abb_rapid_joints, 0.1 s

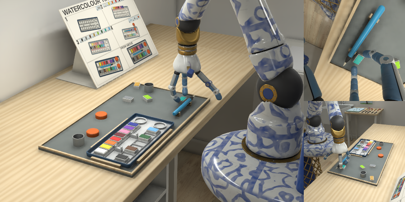R joints 16 26 -20 115 13 41 -44, 402 -224 34, -1 0 -100, 100 0 -1, 102, tips 0 -112 126, 28 16 147, -28 16 147. Torso joints 528. Base. Camera -178 1164 716, 41 -81 -42, -89 -45 0
MoveAbsJ [16.2,25.7,-20.1,115.3,12.6,41.2,-44.2], vmax, fine, tool0;
g_MoveTo 101.6;
Set_thumb [0.0,-111.7,126.1];
Set_index [27.9,16.3,146.8];
Set_middle [-28.2,15.7,146.9];
Set_torso [527.8];
Set_base [0.0,0.0,0.0];

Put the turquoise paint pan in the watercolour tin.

MoveAbsJ [16.6,26.5,-19.8,115.7,13.1,40.0,-44.6], vmax, fine, tool0;
Set_thumb [0.0,-112.0,126.0];
Set_index [27.8,16.4,146.9];
Set_middle [-28.2,15.5,147.0];
Set_base [-0.1,0.0,0.0];
